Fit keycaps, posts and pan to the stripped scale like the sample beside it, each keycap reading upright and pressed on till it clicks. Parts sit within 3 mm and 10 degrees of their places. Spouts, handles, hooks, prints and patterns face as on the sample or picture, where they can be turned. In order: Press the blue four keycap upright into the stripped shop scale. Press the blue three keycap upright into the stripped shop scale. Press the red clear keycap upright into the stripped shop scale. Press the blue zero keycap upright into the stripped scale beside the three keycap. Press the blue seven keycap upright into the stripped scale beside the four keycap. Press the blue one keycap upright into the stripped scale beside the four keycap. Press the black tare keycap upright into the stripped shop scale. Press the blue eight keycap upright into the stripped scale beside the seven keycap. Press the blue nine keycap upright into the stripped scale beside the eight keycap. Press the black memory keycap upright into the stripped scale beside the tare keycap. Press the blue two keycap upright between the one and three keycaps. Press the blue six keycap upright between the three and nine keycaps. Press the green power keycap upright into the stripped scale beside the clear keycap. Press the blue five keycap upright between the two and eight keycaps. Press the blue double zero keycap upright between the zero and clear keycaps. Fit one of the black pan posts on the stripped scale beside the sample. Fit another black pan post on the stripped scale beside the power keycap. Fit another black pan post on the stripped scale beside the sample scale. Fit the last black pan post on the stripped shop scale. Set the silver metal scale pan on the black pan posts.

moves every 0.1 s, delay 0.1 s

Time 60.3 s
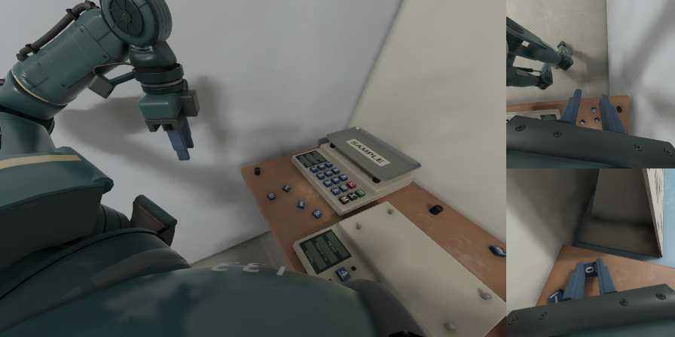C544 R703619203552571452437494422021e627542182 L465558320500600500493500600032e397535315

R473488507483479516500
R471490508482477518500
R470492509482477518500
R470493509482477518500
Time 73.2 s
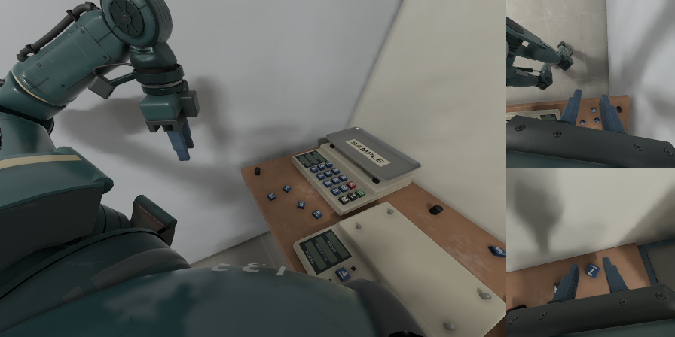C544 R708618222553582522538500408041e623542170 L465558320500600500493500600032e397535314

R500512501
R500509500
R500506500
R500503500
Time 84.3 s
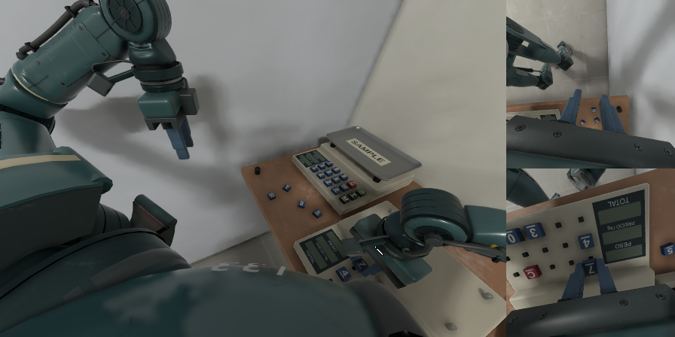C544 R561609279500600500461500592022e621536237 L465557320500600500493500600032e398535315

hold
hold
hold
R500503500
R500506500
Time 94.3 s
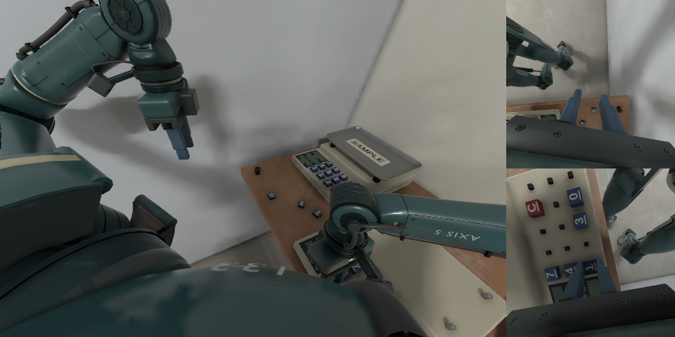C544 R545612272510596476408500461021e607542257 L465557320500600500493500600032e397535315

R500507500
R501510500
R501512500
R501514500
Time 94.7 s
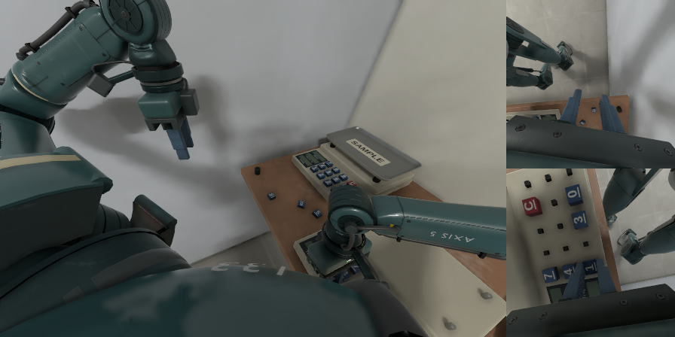C544 R545613273511596475408500461021e607542258 L465557320500600500493500600032e398535315

hold
R501513500
R501507500
R501500500
R501499500
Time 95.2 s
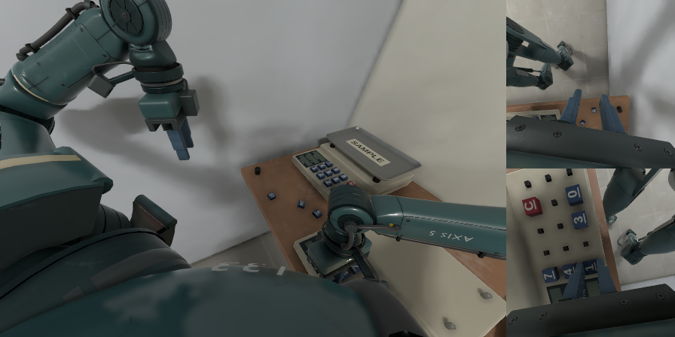C544 R545613272510596475408500461021e607542257 L465557320500600500493500600032e398535315

R501499500501500500500
hold
hold
R500500500
hold
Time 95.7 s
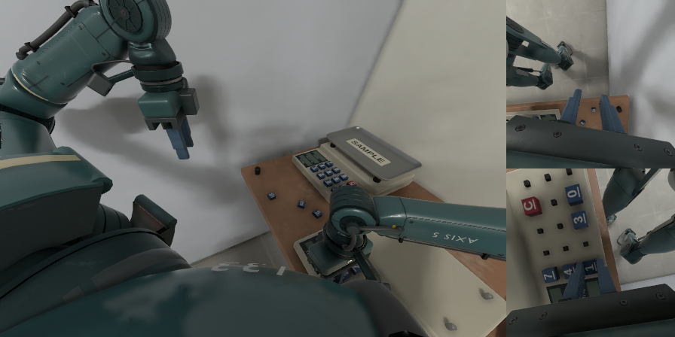C544 R545613272510597476408500461021e607542257 L465557320500600500493500600032e398535315

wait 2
R500500500500500500510
R500500500500500500504
hold
R502493500
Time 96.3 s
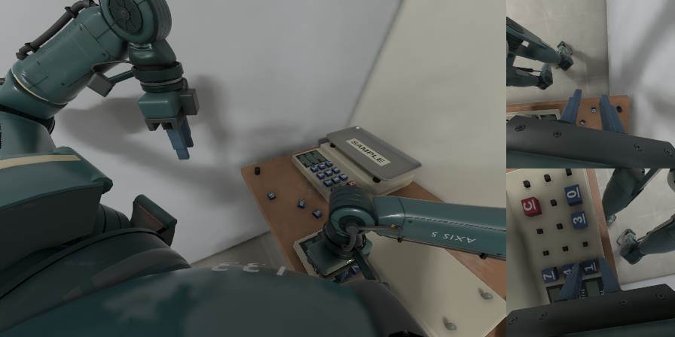C544 R545613272510596476408500461026e607542257 L465557320500600500493500600032e398535315

R502484500500500500506
R510477498501503499500
R523473494503507497500
R538479490504511495500
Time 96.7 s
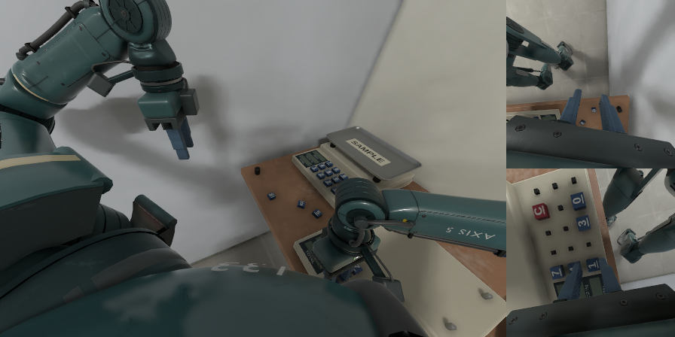C544 R550603271511597478406503466031e611536252 L465557320500600500493500600032e398535315

R548488488505514493500
R553495487506516493500
R554497486506516493500
R554499486506516493500e520496448
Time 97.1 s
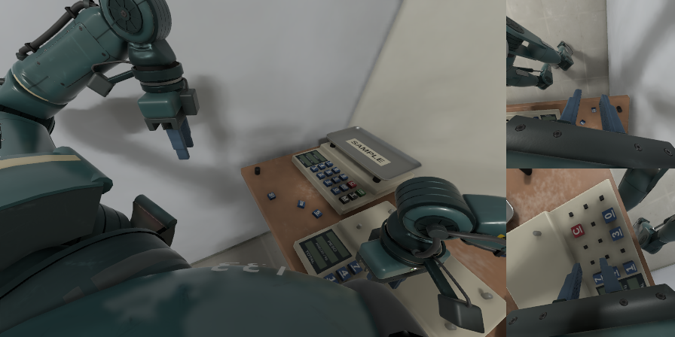C544 R573600266516597483402514490031e624532231 L465557320500600500493500600032e397535315

R554500486507516493500e515497447
R554501487507516494500e512501445
R554502487507516494500e508504446
R555502486507516494500e503505448
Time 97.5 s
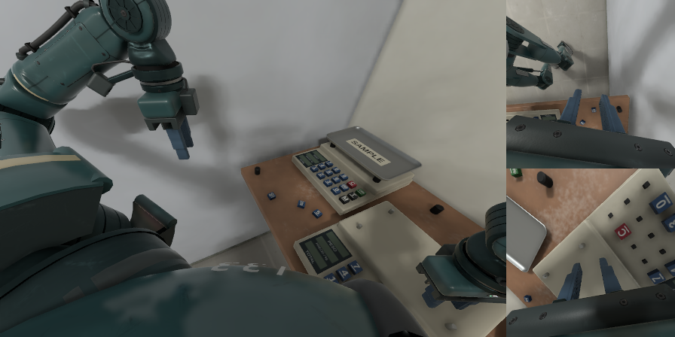C544 R597600260521597489404523516031e629533207 L465557320500600500493500600032e397535315

R554502486508516494500
R554503486508516494500
R554504487508516495500
R554505487508516495500
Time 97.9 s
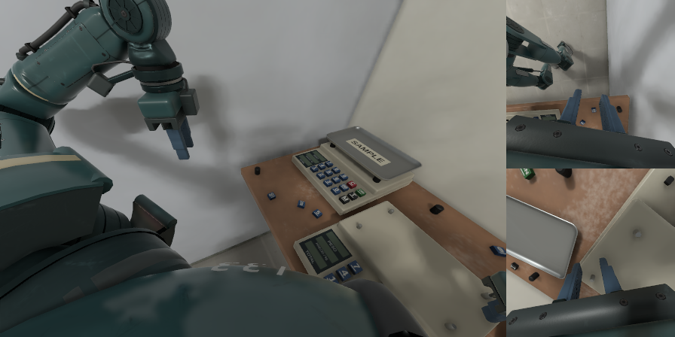C544 R618601254526596494412526539031e628536186 L465557320500600500493500600032e397535315

R554505486508516495500
R553505486509515495500
R553505487509515496500
R553506487509515496500
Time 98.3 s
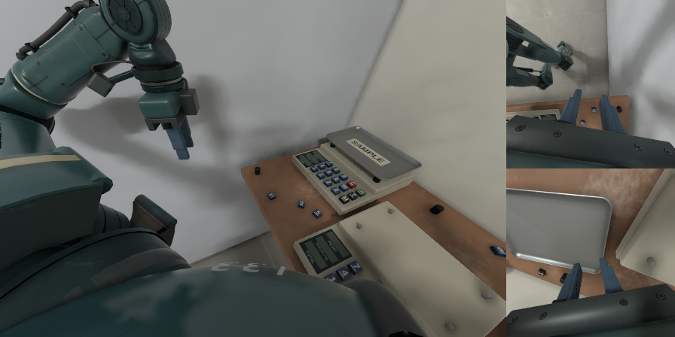C544 R642604248532595500426525563031e624539174 L465557320500600500493500600032e397535315

R553507487510515496500
R553508487510515497500
R553508487510515497500
R553509487510515497500
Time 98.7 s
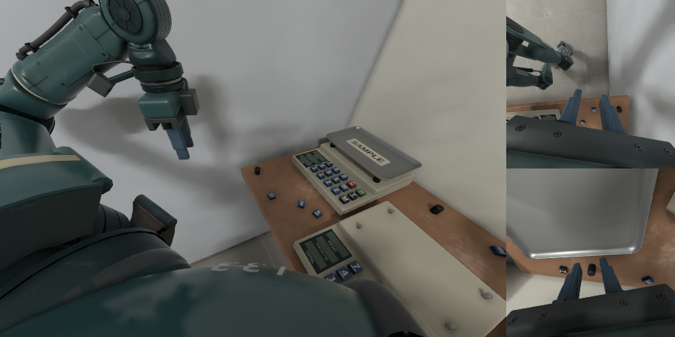C544 R666607243536593505444517581031e623540170 L465557320500600500493500600032e397535315

R552510487511515497500
R549513488511514497500
R546515490510513498500e506499513 Le500500499
R534515493507509499500
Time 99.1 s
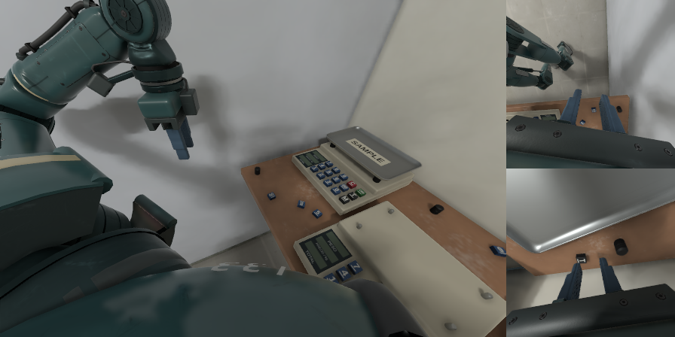C544 R688612237542590511464505593031e624541173 L465557320500600500493500600032e397535315

R519512497504505499500
R507509499502502499500
hold
R500500501
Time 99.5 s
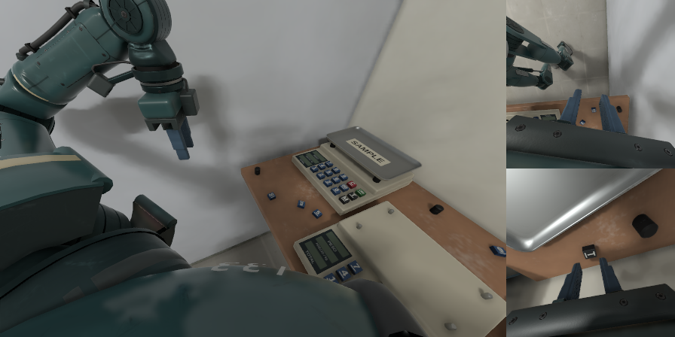C544 R696617235544589513471500596031e625541175 L465557320500600500493500600032e397535315

hold
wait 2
R500500501
hold
R499500501
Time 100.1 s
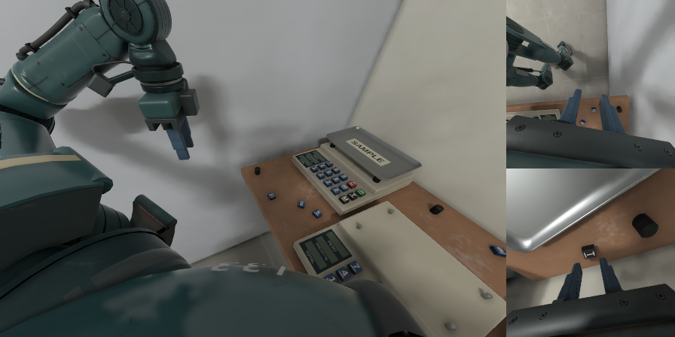C544 R696617235544589513471500596031e625541176 L465557320500600500493500600032e397535315

hold
R500500500
hold
R500502500
R499506500
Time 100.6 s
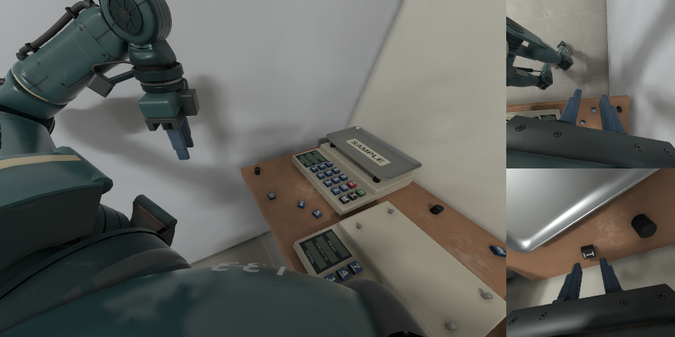C544 R696617236544589513471500596031e625541176 L465557320500600500493500600032e397535315

R499509500500499500500
R500511500
R500512499500499500500
R500509500
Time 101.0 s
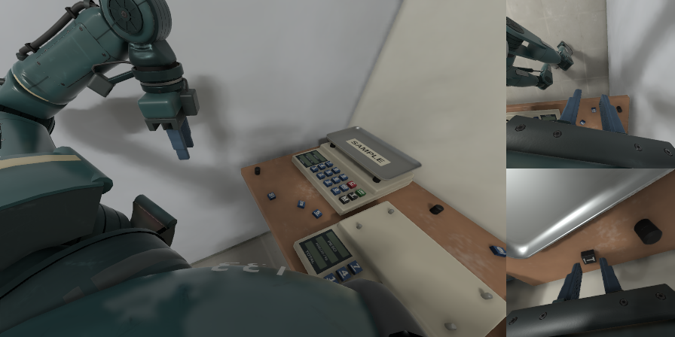C544 R696621235544589514470500595031e626542177 L465557320500600500493500600032e397535315

R499505500
hold
R500500500
R501500500500500500478
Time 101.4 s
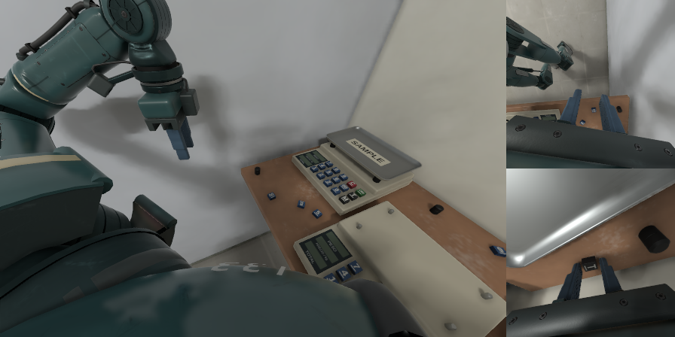C544 R695623235544589514469500595031e626543177 L465557320500600500493500600032e397535315

hold
hold
hold
hold
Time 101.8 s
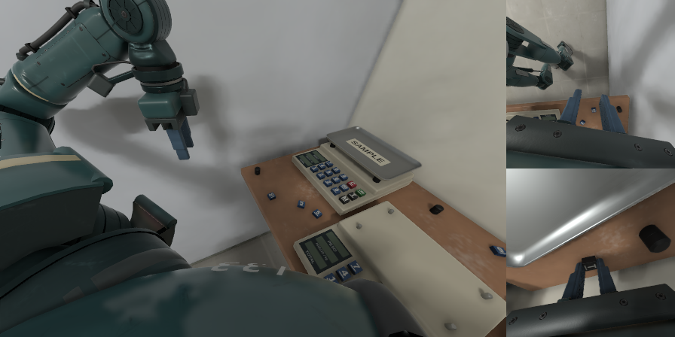C544 R696623235544589514469500595021e626543177 L465557320500600500493500600032e397535315

hold
R499495500
R496489500500501501500 L500499500
R487485501500504502500 L500500500
R475483501500508503500
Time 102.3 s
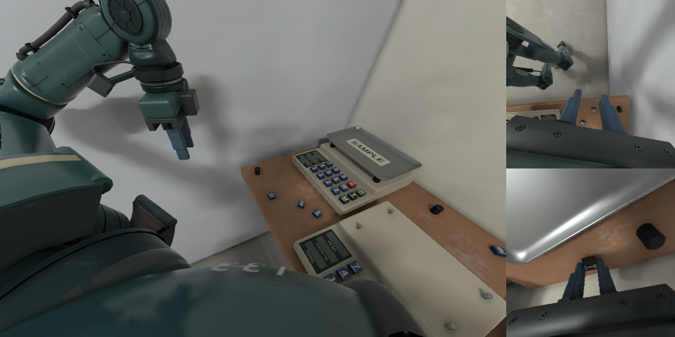C544 R694620235543589513471500596021e625542175 L465557320500600500493500600032e397535315

R462482502501513504500
R452484502501516504500
R447487502500517504500
R446490503500518505500
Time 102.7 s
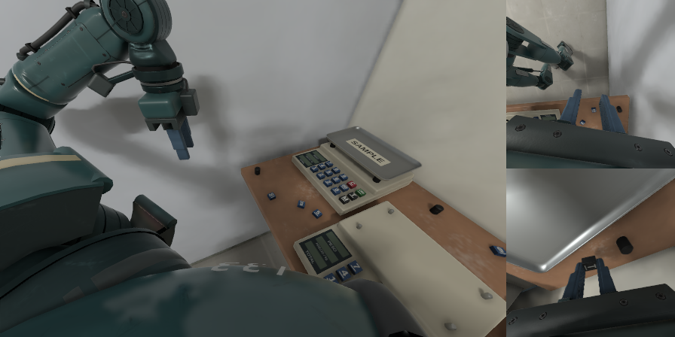C544 R676613236540591506491498600021e622541168 L465557320500600500493500600032e398535315

R445491503500518505500
R444492502499519504500
R444493502499519503500
R444494503499519503500
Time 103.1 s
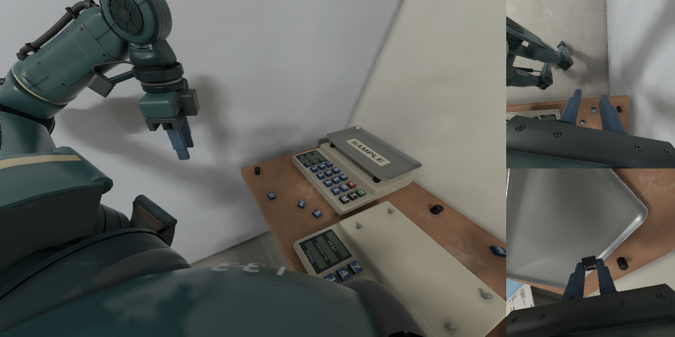C544 R652608237536593495519498598021e622541168 L465557320500600500493500600032e398535315

R444495503499519503500
R444495503498519502500e509495521 Le500501500
R444496503498519501500
R446496503498518501500
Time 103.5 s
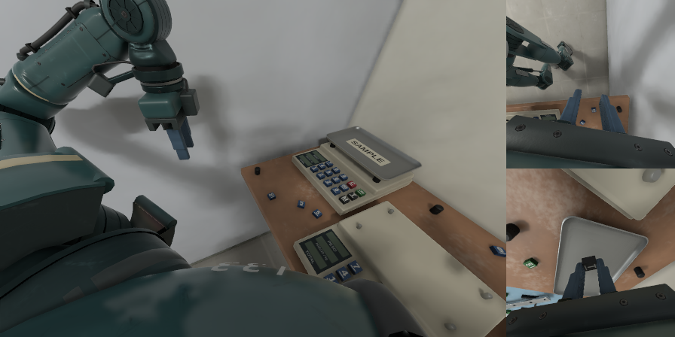C544 R628605238531594484546500589021e625539176 L465557320500600500493500600032e398535315

R447497503498517501500
R448497502498517500500e509495540 Le500500499
R450497502497517499500
R451497502497517499500 L500500500
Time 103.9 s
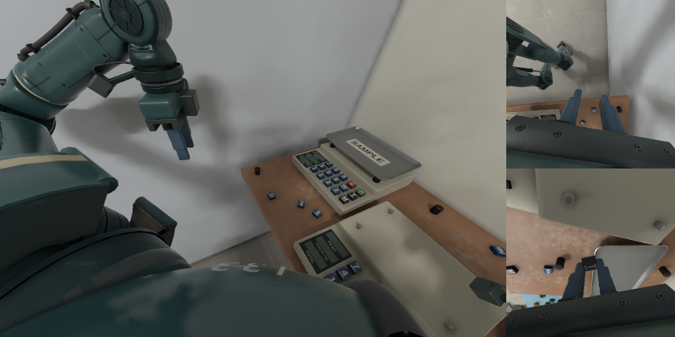C544 R605603239527593474567502574021e629538193 L465557320500600500493500600032e398535315

R451498503498517499500
R451499502497517498500
R450500502497517498500e493501556
R451502502497516498500
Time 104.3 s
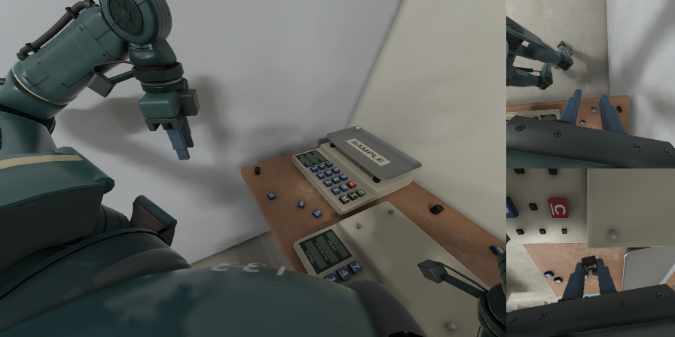C544 R583602239522591464584501555021e628538216 L465557320500600500493500600032e398535315

R461507502497513498500
R473513502498509498500
R486514501500505499500
R496512500
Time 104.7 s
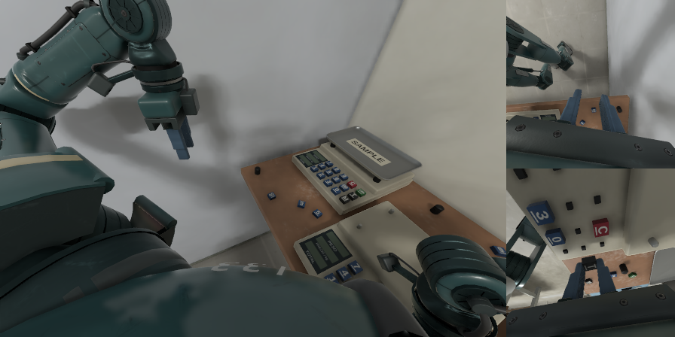C544 R568606240519588457592500540021e624542231 L465557320500600500493500600032e398535315

R500507500
hold
hold
hold
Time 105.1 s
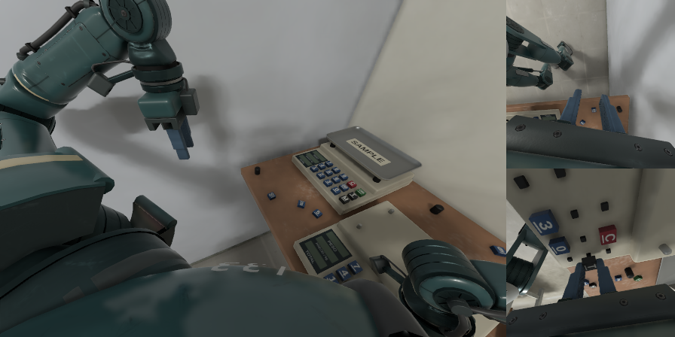C544 R568608240518589458592500539021e624543231 L465557320500600500493500600032e398535315

hold
R500502500
R500505500
R500506500
R500505500
R500505500
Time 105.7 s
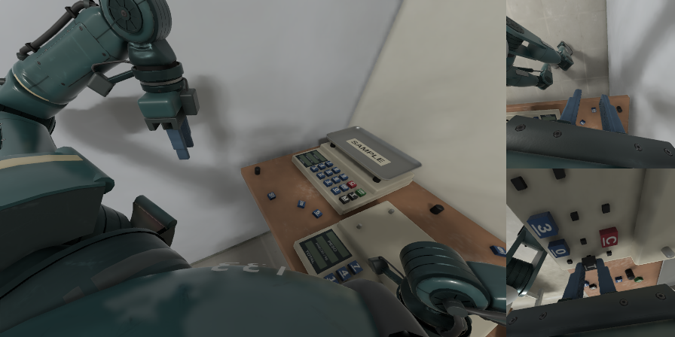C544 R568610240518589458592500539021e624545231 L465557320500600500493500600032e398535315

R500507500
R500508500
R500509500
R500511500
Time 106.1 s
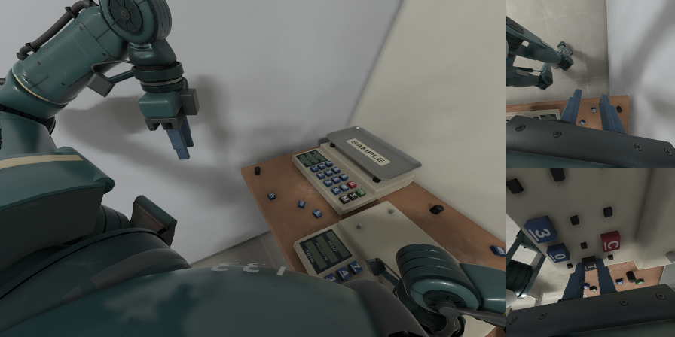C544 R568612240519588457592500539021e624546232 L465557320500600500493500600032e398535315

R500513500
hold
hold
R500507500
R500500500
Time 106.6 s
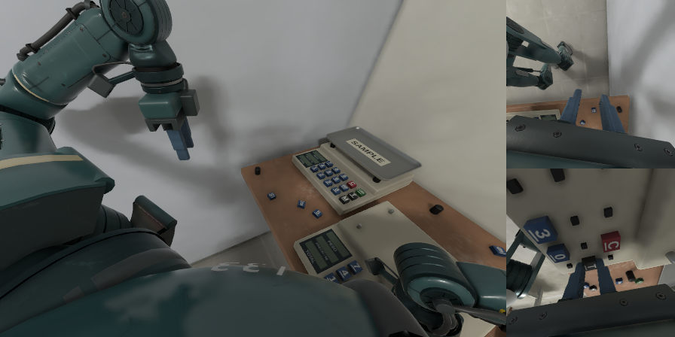C544 R568612240519588457592500539021e624546232 L465557320500600500493500600032e398535315

R500499500
hold
hold
hold
R500499500500500500510
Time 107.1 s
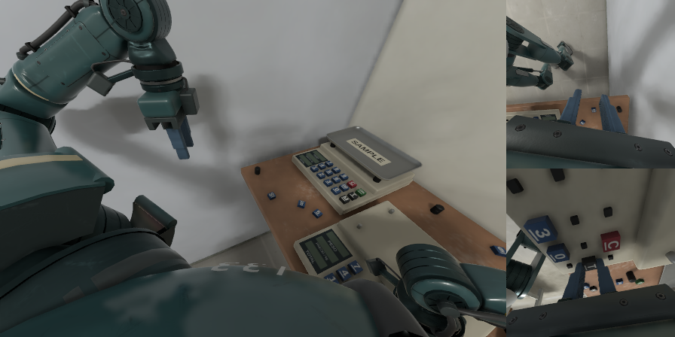C544 R568612240518589458592500539021e624546231 L465557320500600500493500600032e398535315

R500499500500500500504
R500498501
R500494501
R499489503500501500507
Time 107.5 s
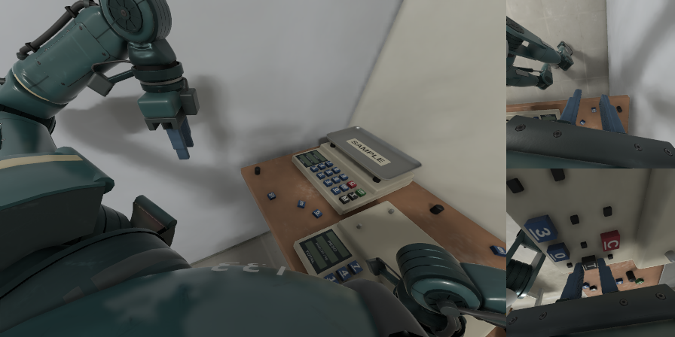C544 R568611240518589458592500539025e624545231 L465557320500600500493500600032e398535315

R496485514503503500500
R492485528505506499500
R488490541507509498500
R486495551509512498500
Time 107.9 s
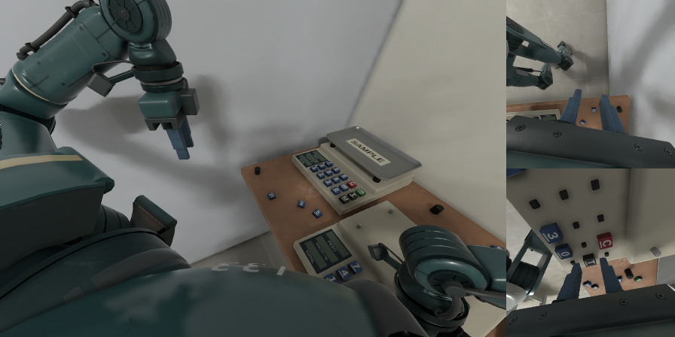C544 R565605249517591461594497533032e621542238 L465557320500600500493500600032e398535315

R484500554510513499500e484494528
R484503554510513499500e483497526
R485505555510513499500
R484507555510513500500
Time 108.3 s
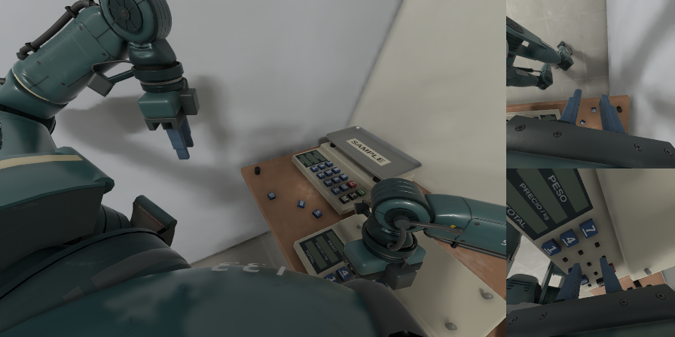C544 R558605273512595472599491513032e613541250 L465557320500600500493500600032e398535315

R484508555509513500500
R485509554509513500500
R485510555510514501500
R485511554510514502500
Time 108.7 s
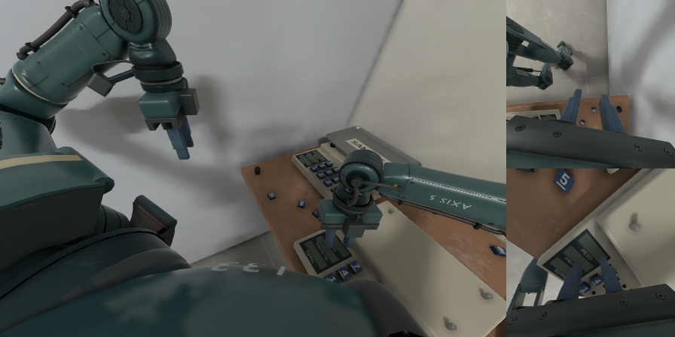C544 R550609300506599484599492488032e603543260 L465557320500600500493500600032e398535315

R485512554509513502500
R485513553509513501500
R487514547508512502500
R490513539506509502500
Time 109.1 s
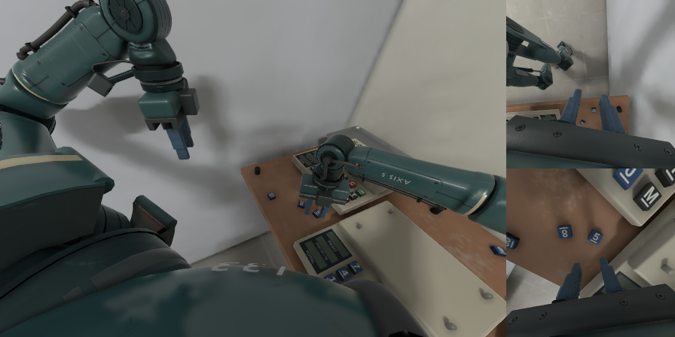C544 R544614320502600494595496470032e591548268 L465557320500600500493500600032e398535315

R493511526504506501500
R496508514503504500500
R499505506
hold
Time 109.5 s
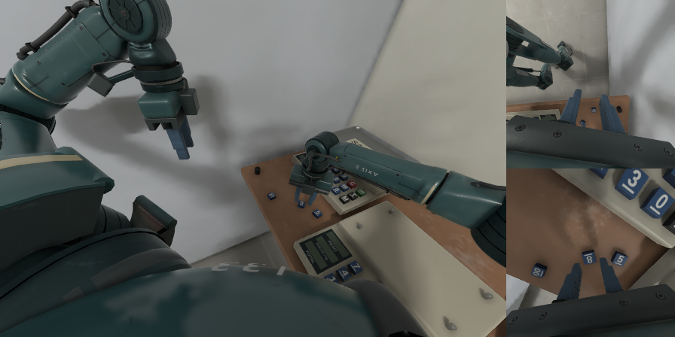C544 R541617330500600499592499462032e586550271 L465557320500600500493500600032e398535315

hold
hold
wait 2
R500501499
hold
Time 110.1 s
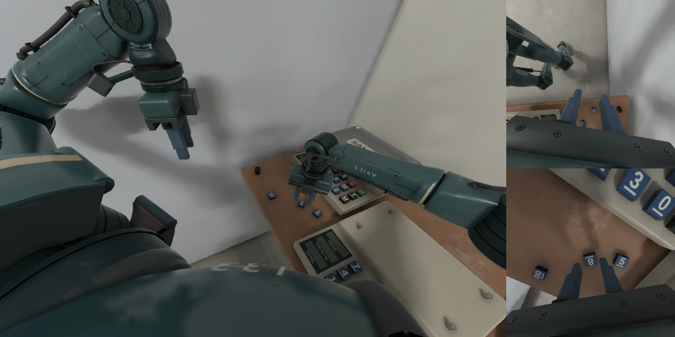C544 R541618330500600499593500462032e586550271 L465557320500600500493500600032e398535315

hold
hold
R501504501
R501508501
R500511501501499500500
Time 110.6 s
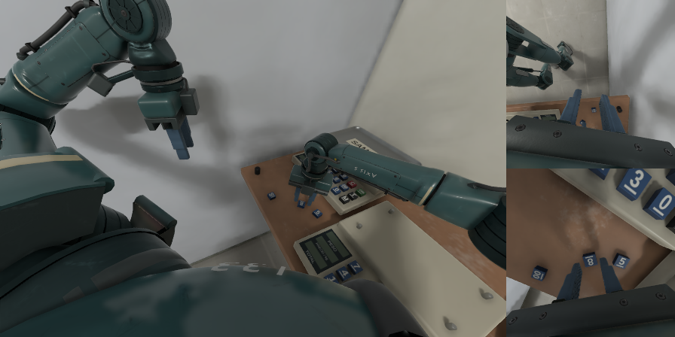C544 R541620330500600499593500462032e585551271 L465557320500600500493500600032e398535315

R500511501
R500509500
R500506500
hold
